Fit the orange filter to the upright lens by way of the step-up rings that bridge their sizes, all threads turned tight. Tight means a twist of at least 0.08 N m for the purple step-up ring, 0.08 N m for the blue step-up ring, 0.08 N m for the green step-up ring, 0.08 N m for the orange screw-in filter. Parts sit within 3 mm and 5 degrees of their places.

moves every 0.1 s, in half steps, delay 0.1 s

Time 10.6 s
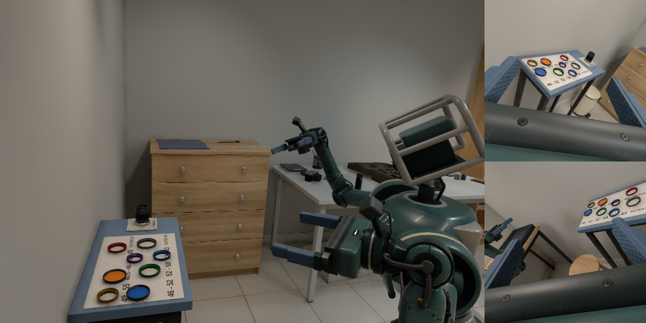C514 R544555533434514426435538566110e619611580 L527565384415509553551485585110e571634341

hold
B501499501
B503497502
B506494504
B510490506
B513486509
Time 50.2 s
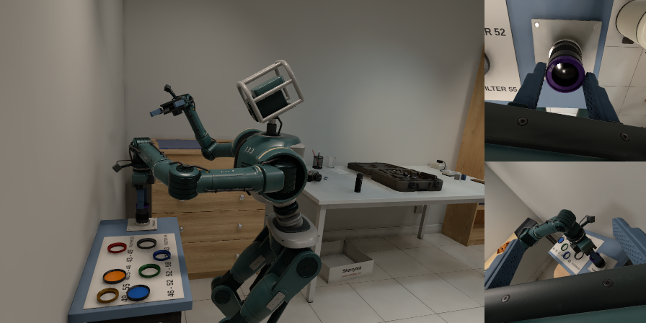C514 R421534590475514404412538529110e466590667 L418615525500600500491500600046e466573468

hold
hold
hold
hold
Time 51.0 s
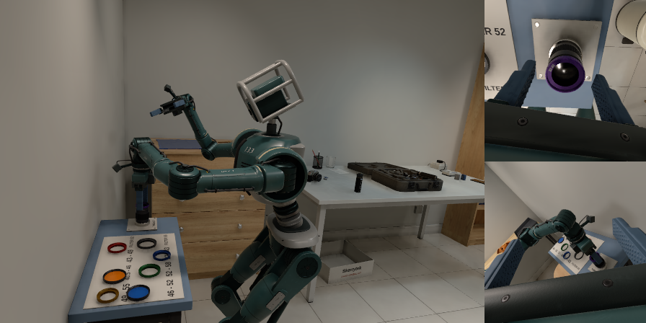C514 R421534590475514404412538529110e466590667 L418615525500600500491500600070e466573468

L523466461500440500500
L541472433500422500500e533488434
L552482410500414500500e549486414
L555494402500412500500e565478405
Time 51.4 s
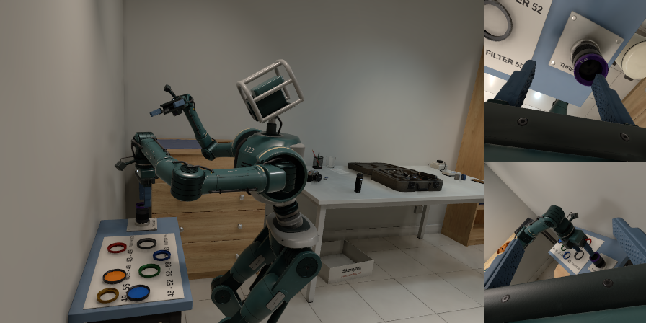C514 R421534590475514404412538528110e466590667 L424609515500600500445500584070e469571461

L557504400500412498500e570486412
L559506399500412498500
L559510401498412498500
L557516400498410500500
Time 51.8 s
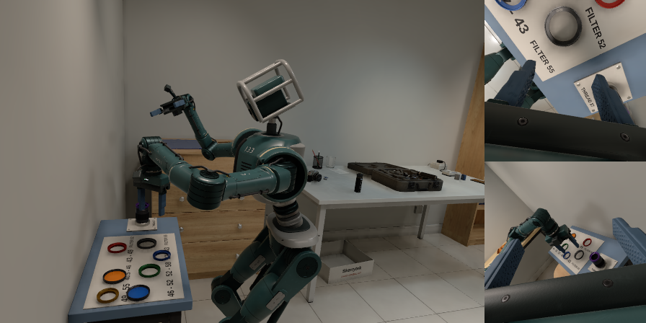C514 R421534590475514404412538529110e466590667 L436609494499600501406499535070e484568442

L552526406498412500500
L550534412500412498500
L539544434500414498500
L526552455500416500500e549510478
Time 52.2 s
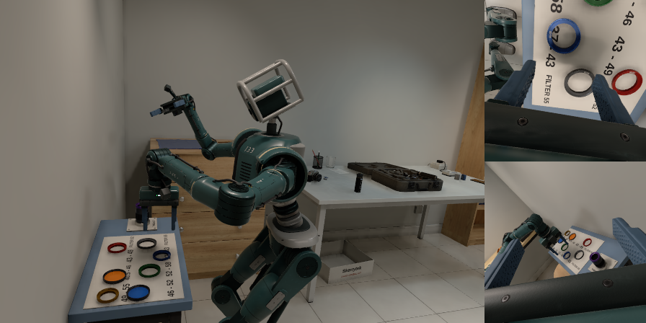C514 R421534590475514404412538528110e466590667 L447615474500600500404500471070e502571429

L513546477498428500500
L505532491498446500500
L500516500500472500500
L500506500500490500500
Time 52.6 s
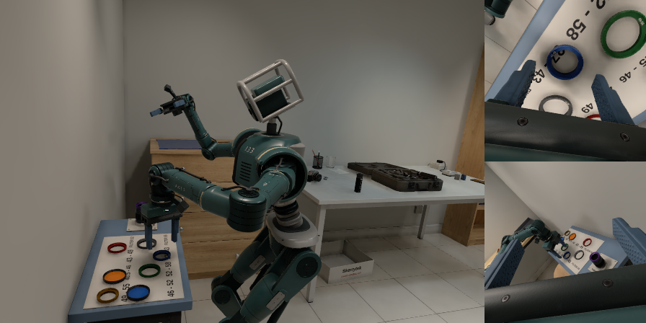C514 R421534590475514404412538529110e466590667 L450624470500600500428500431070e510574425

hold
hold
L500520502
L500538502
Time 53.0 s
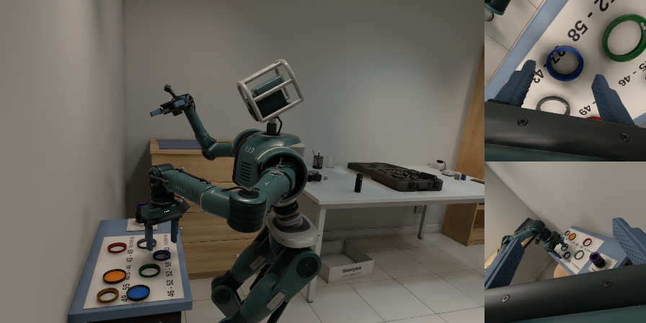C514 R421534590475514404412538529110e466590667 L450624470500600500429500429070e510574425

L500544502
L500534502
L500520500
L500508500
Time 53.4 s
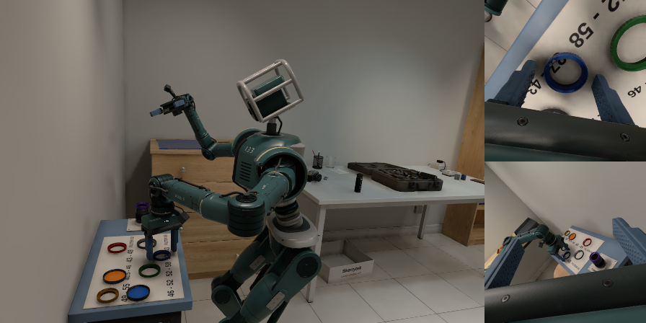C514 R421534590475514404412538529110e466590667 L450632470500600500429500430070e509577426

hold
hold
L500500500500500498479
hold
hold
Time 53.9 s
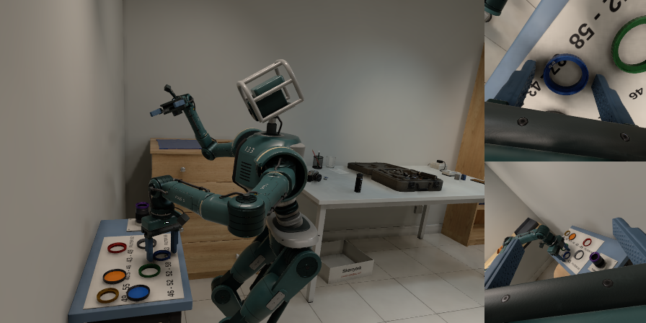C514 R421534590475514404412538529110e466590667 L450633470500600500429500430070e509577426

hold
hold
hold
L500482500500490502497
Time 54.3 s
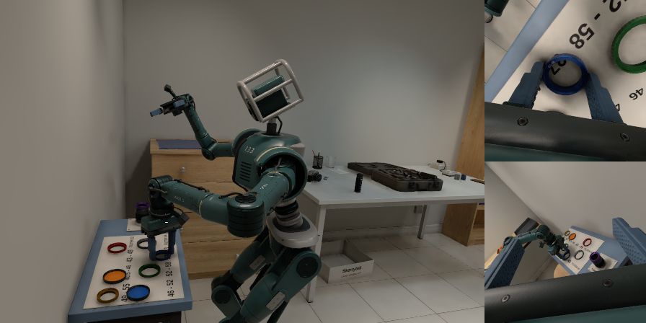C514 R421534590475514404412538529110e466590667 L450633470501600500429500430052e509577426

L498458502500476502500
L493424509500444500500
L487402523500414500500e468466510
L472402549500396500500e444458527
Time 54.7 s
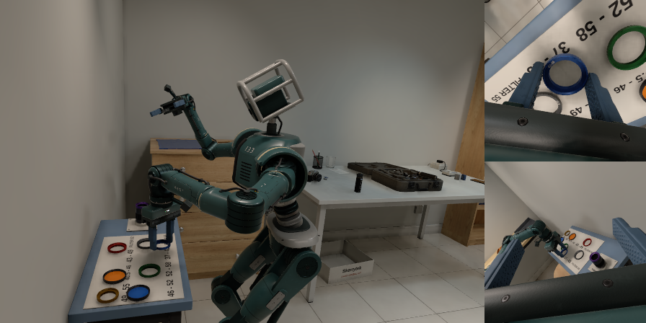C514 R421534590475514404412538529110e466590667 L449621472500600500452500412052e508575426

L456416575498388500500
L445440598498386498500
L440460607500386500500
L438480609500386502500
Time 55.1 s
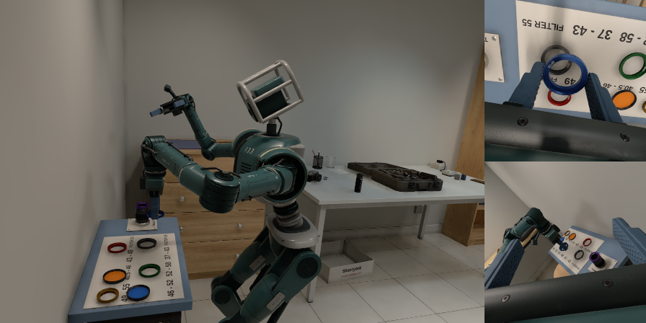C514 R421534590475514404412538529110e466590667 L439606489501600500529500404052e493567435

L435488613500386502500e416478588
L435500613500386500500e426478593
L438508607500388502500
L446520590500388502500
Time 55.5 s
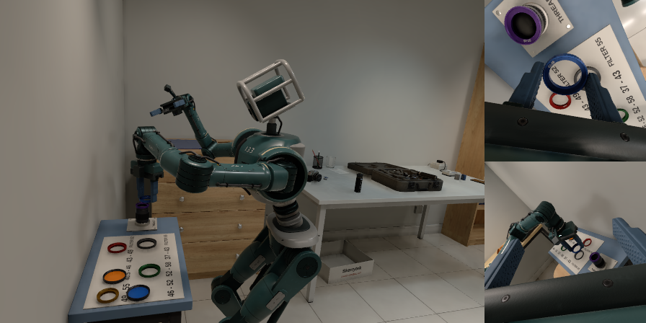C514 R421534590475514404412538529110e466590667 L426603512501600500590499456052e475562453

L457530569500390502500
L475534539500404502500
L490530515500428502500
L498518502502460502500e500502498
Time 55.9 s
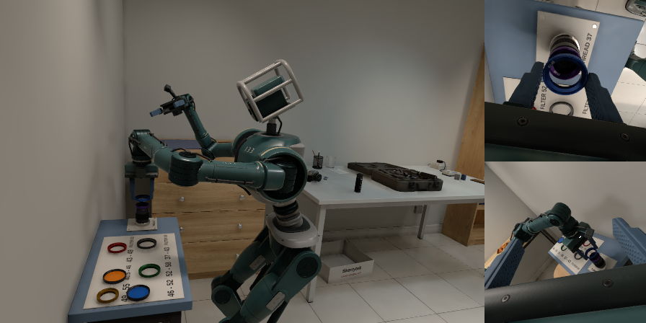C514 R421534590475514404412538529110e466590667 L418609525500600500596500527052e466563468

hold
hold
L500500500
L500502500
L500508500
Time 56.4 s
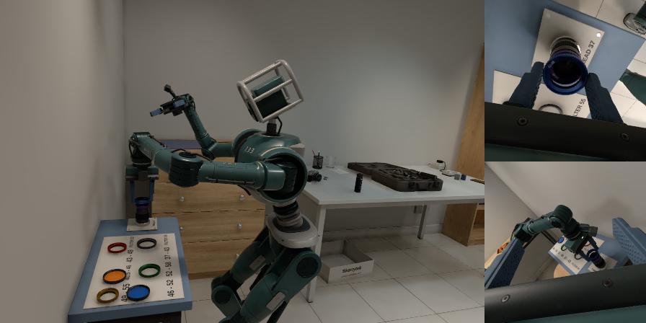C514 R421534590475514404412538529110e466590667 L418611525500600500592500538052e466563468

L500514500
L500516500
L500514500
L500508500
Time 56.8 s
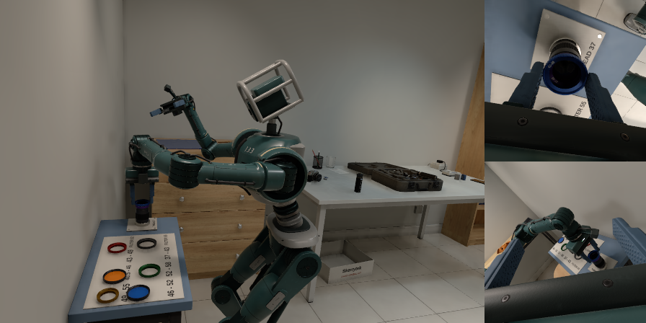C514 R421534590475514404412538529110e466590667 L418613525500600501593500538052e466565467

L500508500498502498500
L500506500498514498500
L500504500500534500500
L500504500502562500500
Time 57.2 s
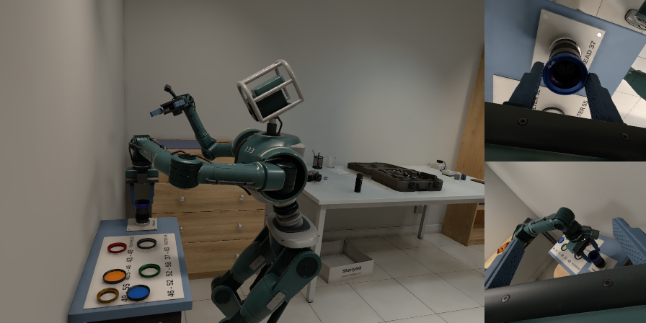C514 R421534590475514404412538529110e466590667 L418613525500600500595500531052e466565468

L500504500500584500500
L500504500500596500500
L500504500500600498500
L500502500500598498500
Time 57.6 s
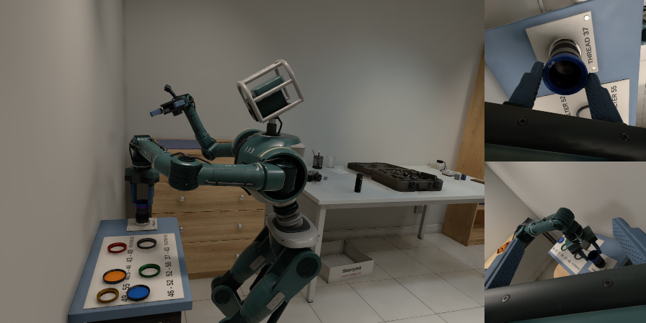C514 R421534590475514404412538529110e466590667 L418613525500600500596501472052e466566468

L500502500500598500500
L500502500500598500500
L500504500500600498500
L500502500500600498500
